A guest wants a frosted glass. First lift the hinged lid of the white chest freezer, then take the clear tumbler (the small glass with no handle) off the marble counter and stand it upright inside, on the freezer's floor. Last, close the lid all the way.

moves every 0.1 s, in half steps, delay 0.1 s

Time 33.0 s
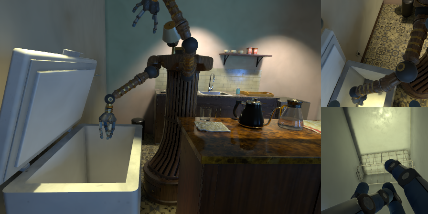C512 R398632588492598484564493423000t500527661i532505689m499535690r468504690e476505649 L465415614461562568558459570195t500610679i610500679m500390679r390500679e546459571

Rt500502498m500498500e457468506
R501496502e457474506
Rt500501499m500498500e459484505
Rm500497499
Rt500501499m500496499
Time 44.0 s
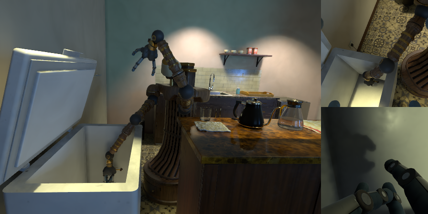C512 R389774636501599489435492425000t500527661i532505689m499535690r468504690e446618659 L465492614461562568558459570195t500610679i610500679m500390679r390500679e546537571

hold
L501498502
R505498504 L501494502
R505492504e499498503 L500488504e494490501
R504488502e499494503 L500484504e496488500
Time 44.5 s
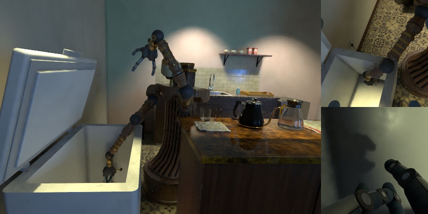C512 R389774637501599490435493425000t500527661i532505689m499535690r468504690e447618659 L465492614462562568558459570195t500610679i610500679m500390679r390500679e546536571

R501488502
L500498504
hold
R498500501 L500498504
R500498500
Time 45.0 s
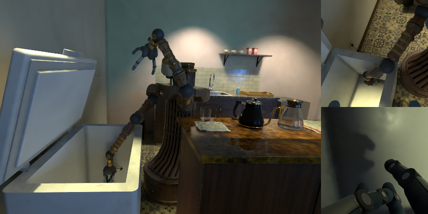C512 R389773637501599490435493425000t500527661i532505689m499535690r468504690e447617659 L465490614462562568558459570195t500610679i610500679m500390679r390500679e546535571

Rt500494504
Rt500488508 L500500504
R501500502t500488508
Rt500487507
Rt500487507
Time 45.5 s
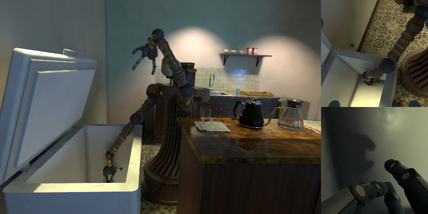C512 R389773637501599490435493425001t500513670i532505689m499533690r468504690e447617659 L465490614461562568558459570195t500610679i610500679m500390679r390500679e546535571

Rt500486506
Rt500486506
Rt500488504
Rt500494501
Rt500499499
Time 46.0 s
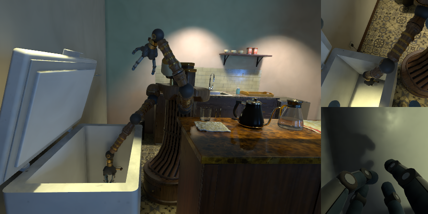C512 R389773637501599490435493425020t500493678i532505689m499533690r468504690e447617659 L465490614461562568558459570195t500610679i610500679m500390679r390500679e546535571

Rt500503497
Rt500504497
Rt500504496
Rt500504496
hold
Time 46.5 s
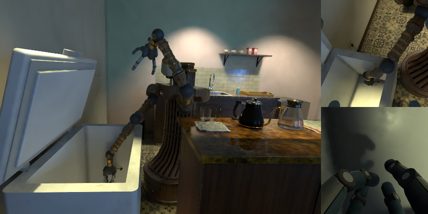C512 R389773637501599490435493425015t500499672i532505689m499533690r468504690e447617659 L465490614461562568558459570195t500610679i610500679m500390679r390500679e546535571

hold
hold
Rt500499501
hold
Rt500499502
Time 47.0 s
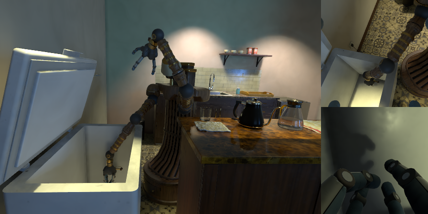C512 R389773637501599490435493425014t500499672i532505689m499533690r468504690e447617659 L465490614461562568558459570195t500610679i610500679m500390679r390500679e546535571

Rt500499502
Rt500499501m501499499
Rm501484495
Rm501483495
Rm501484494
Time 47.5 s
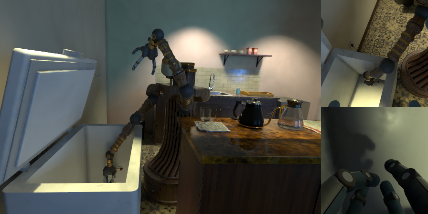C512 R389773637501599490435493425004t500498673i532505689m500521686r468504690e447617659 L465490614461562568558459570195t500610679i610500679m500390679r390500679e546535571

hold
Rm500495497
Rm500495497
Rm500495496
Rm500495496
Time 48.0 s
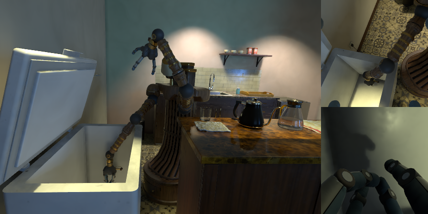C512 R389773637501599490435493425000t500498673i532505689m500512681r468504690e447617659 L465490614461562568558459570195t500610679i610500679m500390679r390500679e546535571

Rm500494496
Rm500492495
Rm500491494
hold
R500498500m500490494 L500496504
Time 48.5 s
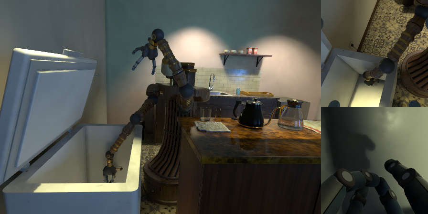C512 R389773637501599490435493425000t500498673i532505689m500512680r468504690e447617659 L465490614461562568558459570195t500610679i610500679m500390679r390500679e546535571

R500492500m500490493e499500503 L500490504e495494499
R501482502e499490503 L500482504e496486498
R501474502m500489493e499482503 L500476504e496478498
R501468502m500488492e499476503 L502468503e496472498
R501460502e499470503 L502460503e495464499
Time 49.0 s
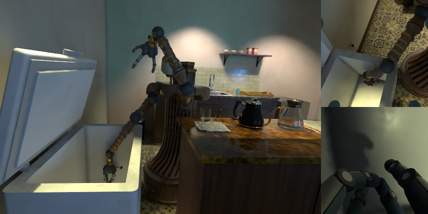C512 R389768637501599490435493425000t500498673i532505689m500511679r468504690e447611659 L465485614462562568558459570195t500610679i610500679m500390679r390500679e546529571

R501454502e501462502 L500454504e494458501
R501448502e502458499 L500448504e491454505
R500450500m500487492e502460499 L500450504e493456504
R498456501e499466503 L501458506e496460500
R499460503e499468503 L500460504e496464498
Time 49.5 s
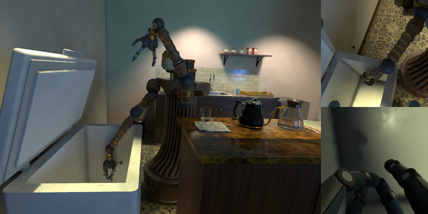C512 R389755636501599490435493425000t500498673i532505689m500511679r468504690e447599658 L465472614462562568558459570195t500610679i610500679m500390679r390500679e546517572

R501458502e499466503 L500460504e495462499
R501456502e499466503 L500458504e496462500
R501460502e499468503 L500460504e495462499
R500458500e499468503 L501458506e495462499
R501456502e499466503 L500456504e496460500
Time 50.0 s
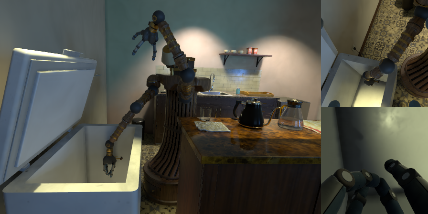C512 R389744636501599490435493425000t500498673i532505689m500511679r468504690e447588658 L465461614462562568558459570195t500610679i610500679m500390679r390500679e546506572

R501456502e499466503 L500458504e496460500
R501460502e499470503 L500460504e495464499
R500458500e499468503 L500458504e495462499
R499458503e499466503 L500458504e496462498
R499456503e499466503 L501456506e496460500
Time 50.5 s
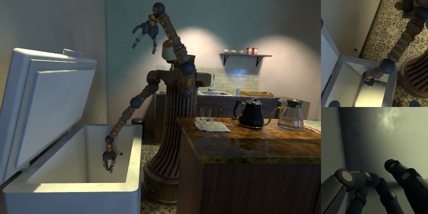C512 R389732636501599490435493425000t500498673i532505689m500511679r468504690e447576658 L465450614462562568558459570195t500610679i610500679m500390679r390500679e546494572

R501458502e499468503 L501458506e496462500
R501460502e499468503 L500462504e495464499
R501460502e499468503 L500460504e495464499
R501460502e498468504 L500460504e495464499
R501458502e499468503 L500460504e495462499
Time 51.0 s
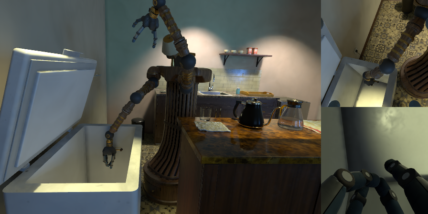C512 R390721636501599490435493425000t500498673i532505689m500511679r468504690e447565658 L465439614462562568558459570195t500610679i610500679m500390679r390500679e546483572

R499458503e499468503 L500458504e496462500
R499460503e499468503 L501458506e496462500
R501460502e499470503 L501460506e495464499
R501458502e499466503 L500458504e495462499
R501458502e499466503 L500458504e495462499
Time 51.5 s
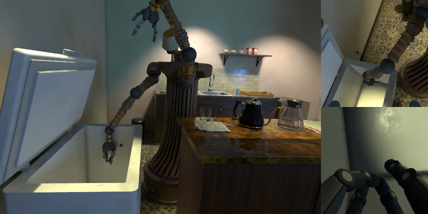C512 R389710636501599490435493425000t500498673i532505689m500511679r468504690e447554658 L465428614462562568558459570195t500610679i610500679m500390679r390500679e546472572

R499456503e499466503 L500458504e496462500
R499460503e499470503 L500460504e495464499
R501462502e499472503 L501462506e496464498
R502466503e499474505 L501466506e498468497
R501472502e497480506 L500472504e499474494
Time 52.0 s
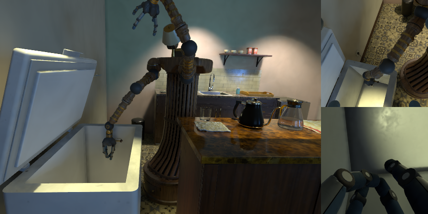C512 R389700636501599490435493425000t500498673i532505689m500511679r468504690e447544658 L465417614462562568558459570195t500610679i610500679m500390679r390500679e546462571

R499480503e497490506 L500482504e497484495
L500490504
R502496503
L500496504
hold
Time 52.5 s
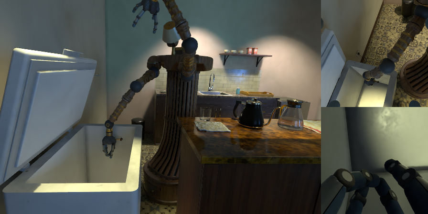C512 R389697636501599490435493425000t500498673i532505689m500511679r468504690e447541659 L465415614462562568558459570195t500610679i610500679m500390679r390500679e546459571

hold
R500488500500498500500 L514496513499500503500
R502478496e518500494 L530496520499500505500
R503472494503496501500e527502491 L551496528498500508500
R503470494503494501500e530502492 L568494537497502511500
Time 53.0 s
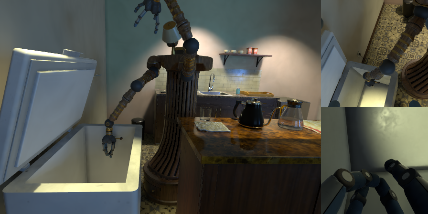C512 R390694635501600491436493423000t500498673i532505689m500511679r468504690e450540657 L471415617459561568559462571195t500610679i610500679m500390679r390500679e552461569

R503462489503494501500e532496491 L582492545497502515500
R504450486503492501500e544496488 L590494552496502516500
R505436481503488501500e564500486 L595496556496502516500
R508422474505484501500e575506486 L595498556497502518500
R508414470506482503500e577504490 L596498553497504518500
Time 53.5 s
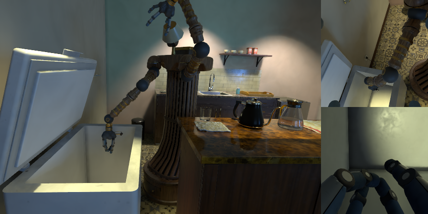C512 R391679630501600494444495417000t500498673i532505689m500511679r468504690e465538653 L495414630450557565565475572195t500610679i610500679m500390679r390500679e569468566

R509410464505482504500e561486490 L596500553497504515500
R512412461500480504500 L594502554497502515500
R514414460499478505500 L595502556496504516500
R515416459497476506500e539454491 L597504555496504516500e548528500
R515416454494474510500e537452492 L596504553496504516500e544530500
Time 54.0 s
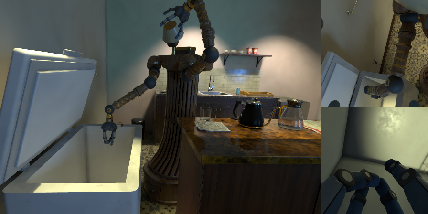C512 R394655619497600494462493408000t500498673i532505689m500511679r468504690e480528650 L521415643442550564569489572195t500610679i610500679m500390679r390500679e584474566

R519420450493472511500e541452495 L596506553496504516500e509530492
R521422449490472510500 L596508553497502515500e502526492
R520426447488472511500 L593510553497502515500e524526498
R522428446486470512500 L594510554496504516500e515518498
R523428445485470513500 L597512555496504516500e498510497
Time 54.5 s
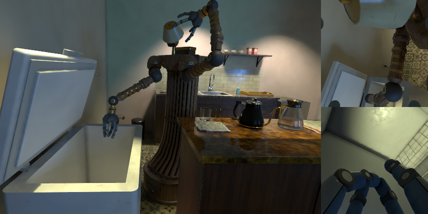C512 R400634603489598482490481402000t500498673i532505689m500511679r468504690e492514650 L547417656434542563570503571195t500610679i610500679m500390679r390500679e591479566

R522430446485470513500 L596512553496504516500e503508498
R520438451485472511500 L594514554496504516500e495498499
R518444459487476510500 L596514553496504514500e502492503
R514458469491482508500 L593516553496504514500e526502508
R510472481494490506500 L594518554496504516500e519494510
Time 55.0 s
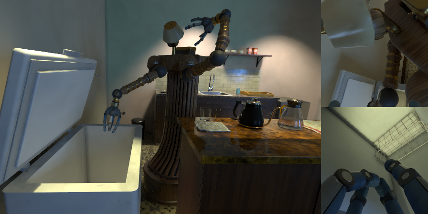C512 R405618590485593467516470406000t500498673i532505689m500511679r468504690e500505651 L573421670429534562569517570195t500610679i610500679m500390679r390500679e596478568

R504484491497496502500 L596520553496504516500e508482509
L595520552496504514500e521486513
L592520551496504514500e541496518
L595522552496504516500e550502522
R502498503 L596522553496502516500e553504524
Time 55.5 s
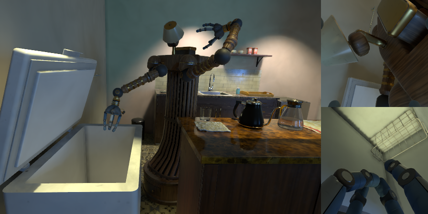C512 R405616588485593466518469407000t500498673i532505689m500511679r468504690e501504651 L598427683425524562566530568195t500610679i610500679m500390679r390500679e606475574

L596524553496502514500e553504527
L593524553496504514500e549500529
L592524551495504515500e529480527
L592526551495504515500e531478530
L592528551496504514500e546494536
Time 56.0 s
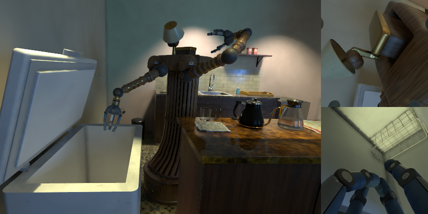C512 R405616588485593466518469407000t500498673i532505689m500511679r468504690e501504651 L624434696423515562562543566195t500610679i610500679m500390679r390500679e620471583

L595528552497504515500
L596530551496504516500e556510541
L595530552495502515500e542488545
L592530551496502514500e542486549
L589530550496504514500
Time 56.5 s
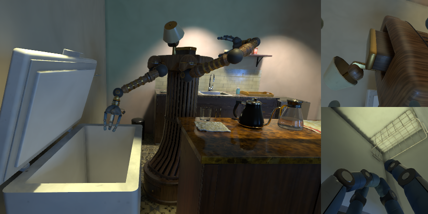C512 R405616588485593466518469407000t500498673i532505689m500511679r468504690e501504651 L649443709422506562555553564195t500610679i610500679m500390679r390500679e635471597

L588532548496504514500e554520550
L581530543496502514500e541500550
L570524538497502511500e532492546
L552516530497502506500e525502534
L533512520499502505500e519510521
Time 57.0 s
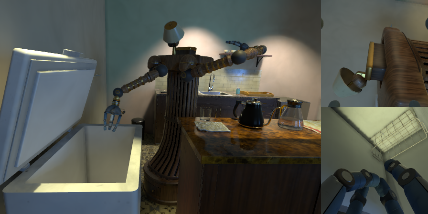C512 R405616588485593466518469407000t500498673i532505689m500511679r468504690e500504651 L669450719422499563549561562195t500610679i610500679m500390679r390500679e646472610

L516506512
hold
hold
hold
Re507510500
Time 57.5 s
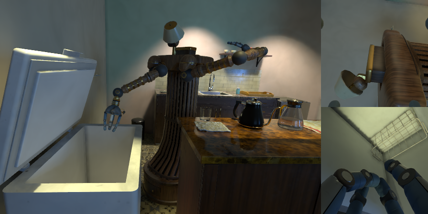C512 R405616588485593466518469407000t500498673i532505689m500511679r468504690e500504651 L671451720423498563549562562195t500610679i610500679m500390679r390500679e648473611

Re520532502
Re527554503
Re529568506 L502498503
Re526570508 Le502504499
R499500503e518572508
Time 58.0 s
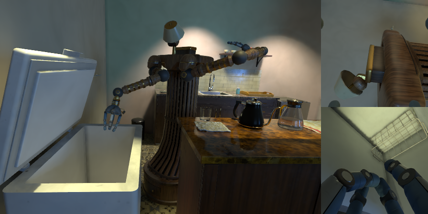C512 R405616588485593466518469407000t500498673i532505689m500511679r468504690e506518652 L671451720423498563549562562195t500610679i610500679m500390679r390500679e648472611

Re518572511
Re514568513
Re512572516
Re506574518
Re501572518
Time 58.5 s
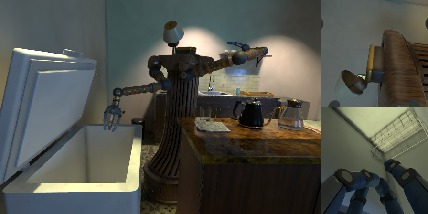C512 R405616588485593466518469407000t500498673i532505689m500511679r468504690e509538656 L671451720423498563549562562195t500610679i610500679m500390679r390500679e648473611

Re499570519
Re496568521
Re491568524
Re486566524
Re484562523
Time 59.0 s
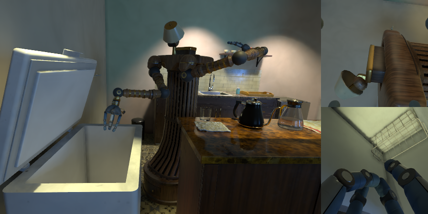C512 R405616588485593466518469407000t500498673i532505689m500511679r468504690e507556662 L671451720423498563549562562195t500610679i610500679m500390679r390500679e648473611

Re480562525
Re477560527
Re474556527
Re471552526
R499498503e469550527
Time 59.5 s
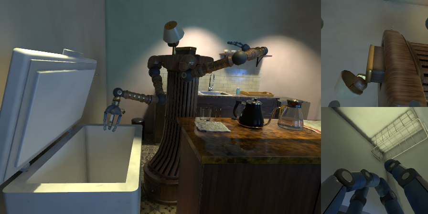C512 R405616588484593466518469407000t500498673i532505689m500511679r468504690e500572669 L671451720423498563549562562195t500610679i610500679m500390679r390500679e648473611

Re467546526
Re467544526
Re465542527
Re464538526
Re464534526
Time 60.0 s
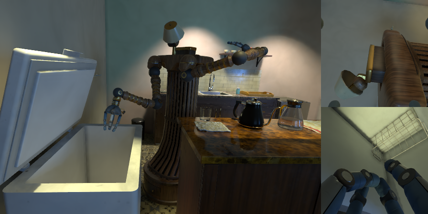C512 R405616588484593466518469407000t500498673i532505689m500511679r468504690e491584676 L671451720423498563549562562195t500610679i610500679m500390679r390500679e648473611

Re461532525
Re461528525
Re461526525
Re460524523
Re462522522
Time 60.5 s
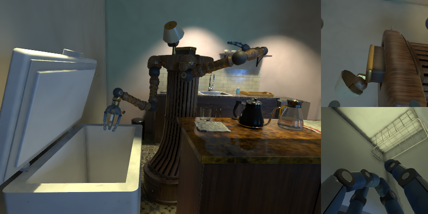C512 R405616588484593466518469407000t500498673i532505689m500511679r468504690e480592683 L671451720423498563549562562195t500610679i610500679m500390679r390500679e648473611

Re462518522
Re462516522
Re463514519
Re464512518
hold
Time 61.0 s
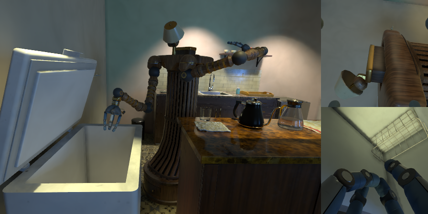C512 R405616588484593466518469407000t500498673i532505689m500511679r468504690e469597689 L671451720423498563549562562195t500610679i610500679m500390679r390500679e648473611

hold
hold
hold
hold
hold
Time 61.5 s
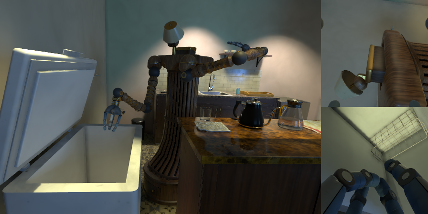C512 R405616588485593466518469407000t500498673i532505689m500511679r468504690e469597689 L671451720423498563549562562195t500610679i610500679m500390679r390500679e648473611

hold
R500494500e494500501
R498488497498500501500e488498500
R496484493497500502500e486498499
R497478490494500501500e483496498
